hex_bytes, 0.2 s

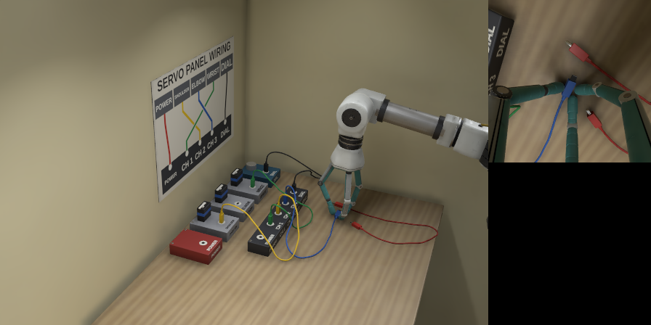R 261 813 1300, -4 100 2, 88 5 -48, 15, tips 0 -15 199, 9 10 201, -8 10 201. Base. Camera 1587, 0 46 89, 100 -1 0

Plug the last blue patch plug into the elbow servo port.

800800800800800800E0E8007C580D81680D80E7EB80F80E800800800
